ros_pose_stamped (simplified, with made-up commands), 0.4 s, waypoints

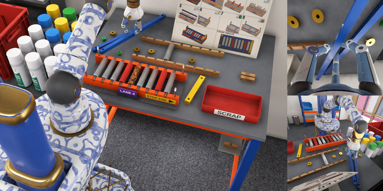R 682 14 56, -1 0 -100, 51 86 0, 26, tips 0 -15 148, 22 11 147, -19 14 146. Base. Camera -529 -518 1077, 61 25 -75, 36 -93 -1
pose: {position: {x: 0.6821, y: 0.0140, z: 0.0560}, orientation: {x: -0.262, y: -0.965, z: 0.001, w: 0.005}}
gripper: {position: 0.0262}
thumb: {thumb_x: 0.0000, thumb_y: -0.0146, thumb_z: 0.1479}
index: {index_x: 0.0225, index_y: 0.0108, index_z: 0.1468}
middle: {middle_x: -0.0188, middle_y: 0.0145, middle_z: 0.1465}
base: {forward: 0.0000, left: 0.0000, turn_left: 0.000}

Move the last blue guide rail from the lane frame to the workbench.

pose: {position: {x: 0.6840, y: 0.0151, z: 0.0440}, orientation: {x: -0.285, y: -0.959, z: 0.001, w: 0.005}}
gripper: {position: 0.0114}
thumb: {thumb_x: 0.0000, thumb_y: 0.0208, thumb_z: 0.1247}
index: {index_x: 0.0136, index_y: -0.0109, index_z: 0.1383}
middle: {middle_x: -0.0140, middle_y: -0.0116, middle_z: 0.1382}
base: {forward: 0.0001, left: 0.0000, turn_left: 0.000}
